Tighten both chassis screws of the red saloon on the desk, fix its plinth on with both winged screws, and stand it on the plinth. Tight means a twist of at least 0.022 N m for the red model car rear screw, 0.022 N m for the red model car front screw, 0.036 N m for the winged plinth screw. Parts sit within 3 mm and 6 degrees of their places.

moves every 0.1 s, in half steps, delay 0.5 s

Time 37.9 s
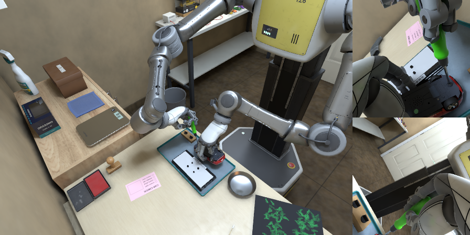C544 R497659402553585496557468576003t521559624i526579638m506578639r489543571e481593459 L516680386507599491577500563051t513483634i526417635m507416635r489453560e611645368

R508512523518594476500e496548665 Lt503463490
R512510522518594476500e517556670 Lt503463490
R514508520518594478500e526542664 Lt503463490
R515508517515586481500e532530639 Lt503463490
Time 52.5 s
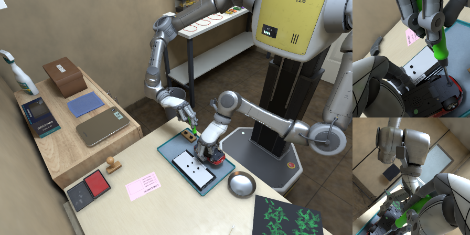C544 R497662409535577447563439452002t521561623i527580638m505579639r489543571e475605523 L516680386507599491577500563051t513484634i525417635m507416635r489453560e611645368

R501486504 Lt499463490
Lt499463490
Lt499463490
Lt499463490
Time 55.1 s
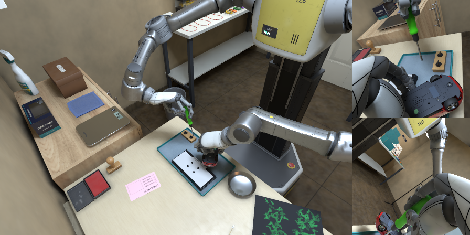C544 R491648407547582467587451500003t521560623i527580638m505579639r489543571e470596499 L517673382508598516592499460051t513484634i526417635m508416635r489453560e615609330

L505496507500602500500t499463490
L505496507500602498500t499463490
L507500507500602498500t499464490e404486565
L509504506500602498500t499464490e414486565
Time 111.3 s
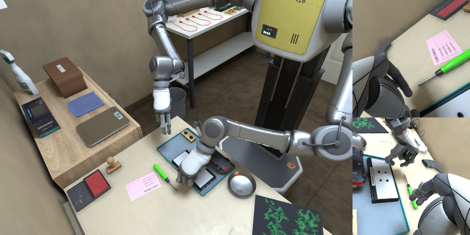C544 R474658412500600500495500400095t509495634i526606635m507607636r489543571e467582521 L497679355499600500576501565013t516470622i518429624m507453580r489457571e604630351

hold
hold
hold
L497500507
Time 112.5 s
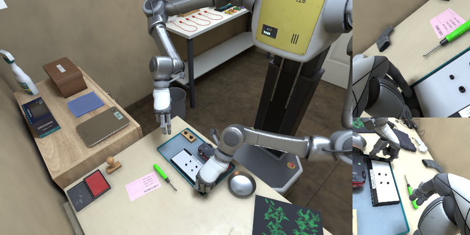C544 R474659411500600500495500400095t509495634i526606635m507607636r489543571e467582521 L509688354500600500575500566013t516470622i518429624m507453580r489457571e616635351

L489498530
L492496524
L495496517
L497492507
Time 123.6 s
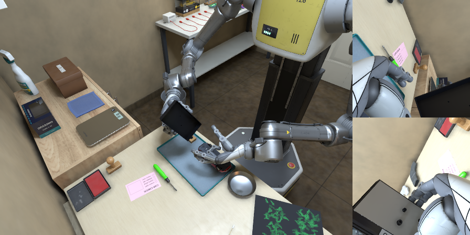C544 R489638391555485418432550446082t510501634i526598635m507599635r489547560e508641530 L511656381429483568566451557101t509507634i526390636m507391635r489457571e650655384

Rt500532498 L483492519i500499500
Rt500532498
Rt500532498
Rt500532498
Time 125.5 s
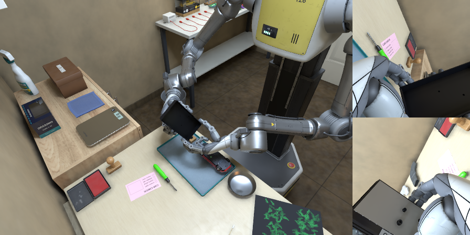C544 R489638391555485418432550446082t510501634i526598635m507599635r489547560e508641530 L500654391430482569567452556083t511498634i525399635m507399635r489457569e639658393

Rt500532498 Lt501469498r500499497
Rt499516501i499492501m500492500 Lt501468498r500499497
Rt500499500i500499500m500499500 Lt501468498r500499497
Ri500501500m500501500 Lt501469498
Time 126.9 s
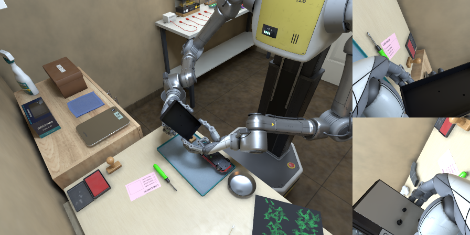C544 R489638391555485418432550446092t510496633i526604635m507604635r489547560e508641530 L500654391430482569567452556082t511498634i526399636m507399635r489453560e639658393

R472504546507482529500e396382544 Lt501469498
R476498535513472546500e370342522 L507498493496502499500t501469498
R480496524516468556500e371322495 L518502476491504496500t501469498
R487494517519466560500e392324475 L530502456482504493500t501469498
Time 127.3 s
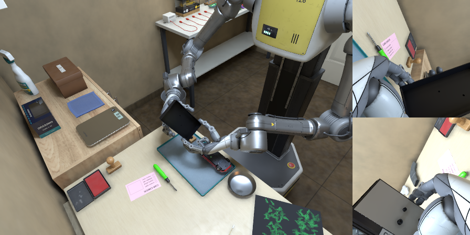C544 R488639393555485418432550446097t509495633i526608635m507607635r489545569e505638534 L501654391430482569567452556082t511498634i526399636m507399635r489453560e639658393

R492492514520466561500e425362471 L540502442476506490500t501469498
R498490511520466561500e457412475 L542504439465510486500t501469498
R501490508518464562500e474444478 L538506442456514482500t501469498
R503492506518464562500e479456475 L531506446450514481500t501469498
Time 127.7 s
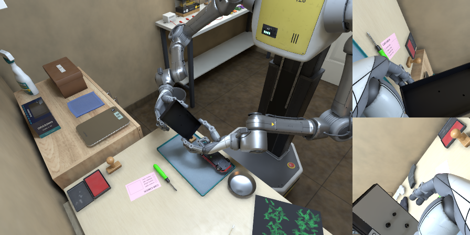C544 R483640401567503426430537439096t510495633i525608635m507607635r489544571e483610539 L501654391430484570567452557082t511498634i526399636m507399635r489453560e640658390

R503494506518464562500e481460475 L523508451447514479500t501469498
R505494505517464560500 L521508458447516479500t501469498
R509494504517464560500 L519506460447516479500t501469498m499516499
R511496502517462558500 L519506462447514479500t501469498
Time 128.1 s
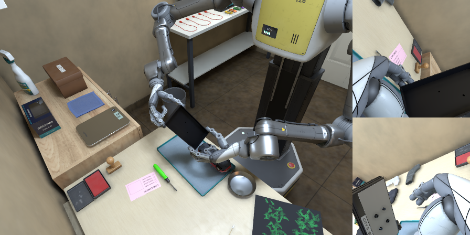C544 R481641405572542445435517426096t510495633i525608635m507607635r489544571e473589535 L509656379434505575567459562082t511498634i526399636m507399635r489453560e646652375

R512500500515460558500 L517508462447514479500t501469498
R514504497513458557500 L518510464449514479500t501469498
R514510497512458555500 L518510464449514479500t501469498
R519514492509454549500 L517510468452514480500t501469498
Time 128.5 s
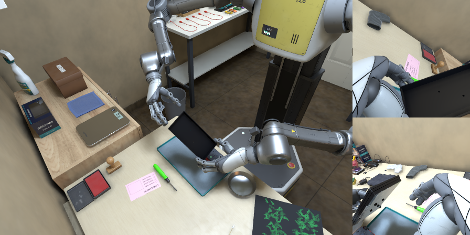C544 R480642407557576470452501412096t510495633i525608635m507607635r489544571e469582530 L514660369445542572569473568082t511498634i526399636m507399635r489453560e647644360

R526522485506448544500 L513510473458512483500t501469498
R528530476504444532500 L512508477467510486500t501469498
R531536470503444516500 L509504484473508489500t501469498
R529534468501452504500 L506502491482506493500t501469498
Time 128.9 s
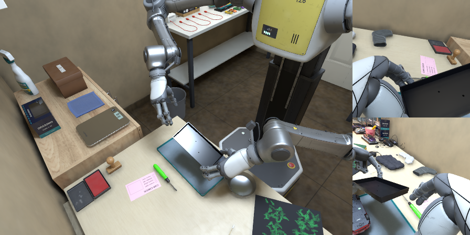C544 R481643408526596491480496402096t510495633i525608635m507607635r489544571e467578523 L518663360460573555572488568082t511498634i526399636m507399635r489453560e645637351

R524526473500464500500 Lt501469498
R517516485498476500500 L502498500t501469498
Lt501469498
R504500501 Lt501469498
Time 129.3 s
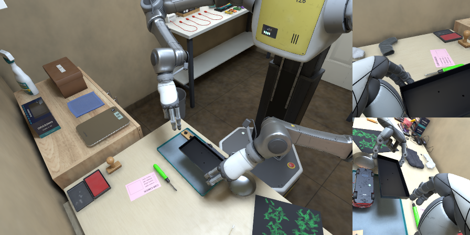C544 R485649404500600500518500402096t510495633i525608635m507607635r489544571e465576511 L521666354474590534577498564082t511498634i526399636m507399635r489453560e642633347

Lt501469498
Lt501469498
Lt501469498
Lt501469498
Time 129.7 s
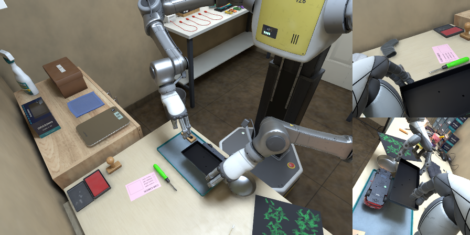C544 R488654400499600500540500408096t510495633i525608635m507607635r489544571e464575504 L521667353476592530578500562082t511498634i526399636m507399635r489453560e642633346

R504498499 Lt501469498
Lt501469498
Lt501469498
Lt500469498
Lt500469498
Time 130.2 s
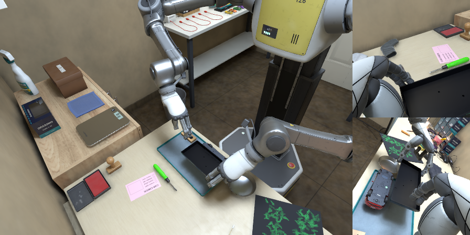C544 R489654400500600500541500409096t510495633i525608635m507607635r489544571e464575504 L521666353476592530578500562082t511498634i526399636m507399635r489453560e642633346

Lt500469498
Ri499500500m499493499 Lt500469498
Rt500498500i496502500m498470492 Lt500469498
Rt499496500i493504499m499447470 Lt500469498
Rt499495500i492504499m500451454 Lt500469498
Rm504472457 Lt500469498
Rm502493475 Lt500469498
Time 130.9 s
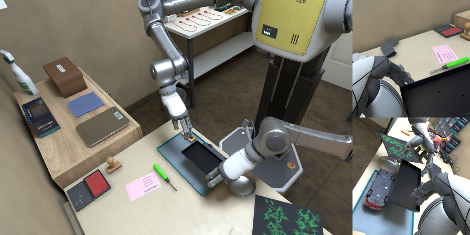C544 R489654399500600500541500409095t510495633i525608635m507606635r489544571e464575504 L521666353476592530578500562082t511498634i526399636m507399635r489453560e642633346

Rm500499491 Lt500469498
Rm500500496 Lt500469498
Rt500504501i500498501 L503498504t500469498
Rt501507501i500495501 L513500514502498500500t500469498
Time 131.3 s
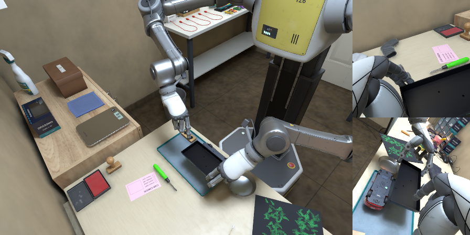C544 R489654399500600500541500409074t509490633i517613634m507548591r489544571e464575504 L521666353476592530578500562082t511498634i526399636m507399635r489453560e642633346

Rt502510501i500492501 L523504524504498501500t500469498
Rt502511500i500491500 L533506535507498503500t500469498e529508513
Rt502510500i500490500 L538506540509500502500t500469498
Rt502509500i500490500 L541510543509500502500t500469498
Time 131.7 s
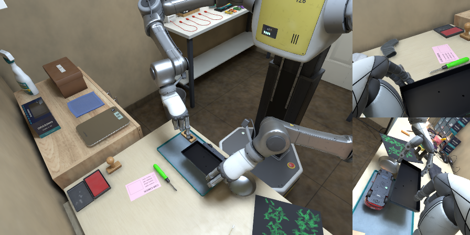C544 R489654399500600500541500409073t509490633i516612634m507547580r489544571e464575504 L522666353476592530578500562082t511498634i526399636m507399635r489453560e642633346

Rt502509500i500490500 L536516540508498501500t500469498
Rt502510500i500489500 L526524530506498501500t500469498
Rt502510500i500489500 L513528518t500469498
Rt502510500i500489500 L505526507t500469498
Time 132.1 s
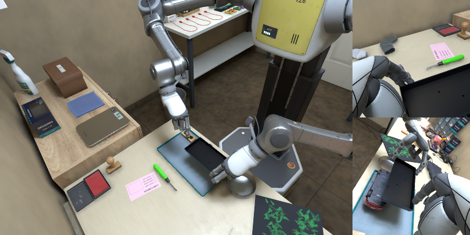C544 R489654399500600499541500409054t511504634i516600635m507547580r489544571e464575504 L527668359475591533577498563082t511498634i526399636m507399635r489453560e648635349

Rt501508500i500489500 L503520504t500469498
Rt501507500i500489500 Lt500469498
Rt501507500i500489500 L502502502t500469498
Rt501508500 Lt499469498
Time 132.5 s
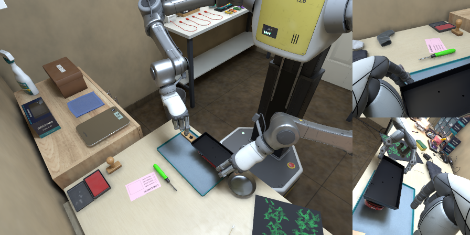C544 R489654399500600500541500409038t513514634i516588635m507547580r489544571e464575504 L532672365474589537577496564082t511498634i526399636m507399635r489453560e653637353

Rt501510500i500495500 Lt499469498
Rt500501499i500496499 Lt499469498
Rt501510497i502487496m500500498r500500498 Lt499469498
Rt500501500i500498500m500500501r500499500 L500498502t499469498
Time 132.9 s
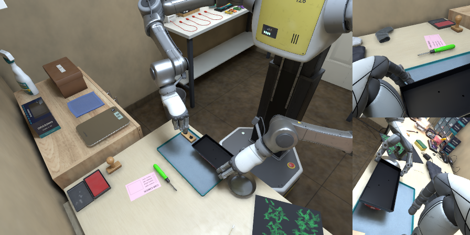C544 R489654399500600500541500409019t514525634i516573636m507547580r489544571e464575504 L533675366474589537577496564082t511498634i526399636m507399635r489453560e654639356

Rm500500501 Lt499469498
Rt500499502 Lt499469498
Rt500508498i501492498m500500499r500500499 Lt499469498
Rt500501500i500501500m500499500r500501500 L500500502t499469498
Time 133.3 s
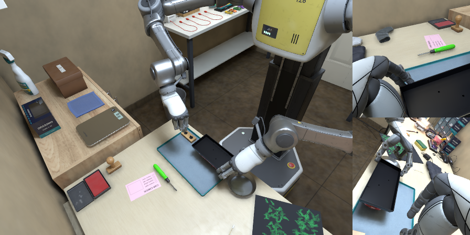C544 R489654399500600500541500409008t516532633i517565634m507547579r489544571e464575504 L533675365474589537577496564082t511498634i526399636m507399635r489453560e654639356

L500502502502502502500t499469498
Rm500500501r500500501 L500504502t499469498
Lt499469498
L502502502t499469498
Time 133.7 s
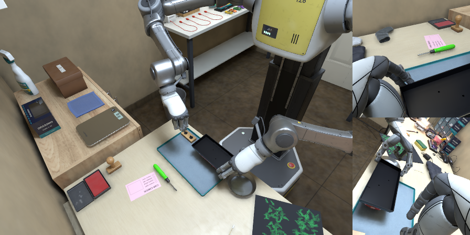C544 R489654399500600500541500409004t516535634i517564635m507547580r489543571e464575504 L533675366474589537577496564082t511498634i526399636m507399635r489453560e654639356

L502504502t499469498
Lt499469498
Lt499469498
Lt499469498
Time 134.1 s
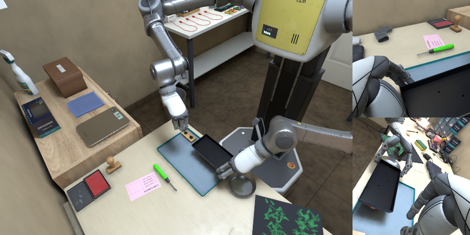C544 R489654399500600500541500409006t516535634i517566635m507547581r489543571e464575504 L533676366474589538577496563082t511498634i526399636m507399635r489453560e654639356

Lt499469498i500516501
R502500502500498500500 Lt499469498
R503506508500486500500 Lt499469498
R503514514502468500500 Lt499469497i499516500
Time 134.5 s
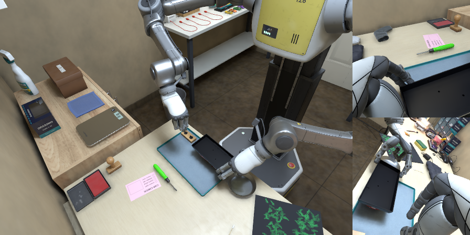C544 R489654399500600500541500409006t516535634i517566635m507547581r489543572e464575504 L533677366474589538577496563082t511498634i526399636m507399635r489453560e654639356

R502522520502452500500 Lt499469497
R504526524500440500500 Lt499469497
R507528525500432500500 Lt499469498
R509530527500428500500 Lt499469498
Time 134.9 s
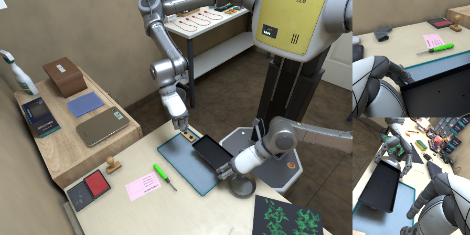C544 R489655400500600500544500410006t516535634i517566635m507547581r489543572e464575503 L533677366474589538577496563082t511498634i526399636m507399635r489453560e654639356

R509532527502428500500 Lt499469498
R509532529502428502500e511534451 Lt499468498
R507534529502428502500e513528447 Lt499468498
R507534529502428502500e514526445 Lt499468498
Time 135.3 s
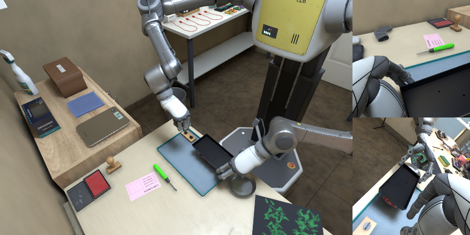C544 R490661404500600500576500435006t516535634i517566635m507547581r489543572e465575498 L533677366474589538577496563082t511498634i526400635m507400635r489453560e654639356

R507534527502428502500e515522448 Lt499468498
R505532528502428502500e516522446 Lt499468498
R505532529502428502500e517520450 Lt499468498
R505532529500428502500e516518456 Lt499468498m500515499
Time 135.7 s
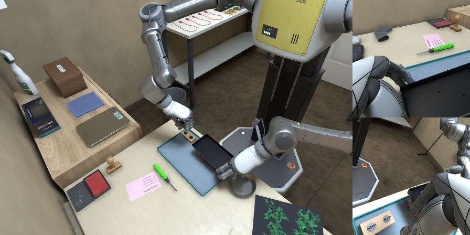C544 R491667409499600499598500480006t516535634i517566635m507547581r489543572e466582491 L533677366474589538577496563082t511498634i526400635m507400635r489453560e654639356

R505534526500438502500e517520458 Lt499468498
R504532520502450502500e516518465 Lt499468498
R503528514502470502500 Lt499468498m499515499
R501522506500488502500 Lt499468498
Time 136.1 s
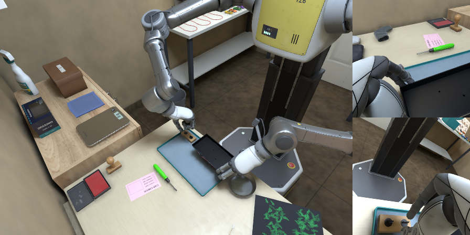C544 R492673414500600499597501524006t516535634i517566635m507547581r489543572e469585484 L533677366474589538577496563082t511498634i526400635m507400635r489453560e654639356

R500514502 Lt499468498
R502504502500500502500 L500498502t499468498
Lt500468498
Lt500468498
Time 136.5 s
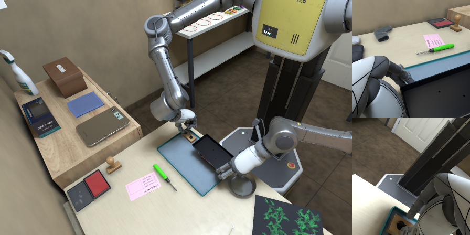C544 R493681419500600499578500562006t516535634i517566635m507547581r489543572e472589476 L533677366474589538577496563082t511498634i527400635m508400635r489453560e654639356

Lt500468498
Lt500468498
Lt500468498
R499498504 Lt500468498
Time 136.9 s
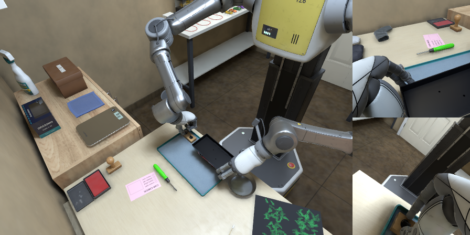C544 R493683419499600499578501563006t516535634i517566635m507547581r489543572e472590475 L533677366474589538577496563082t511498634i527400635m508400635r489453560e654639356

Lt500468498
Lt500468498
Lt500468498
Lt500468498
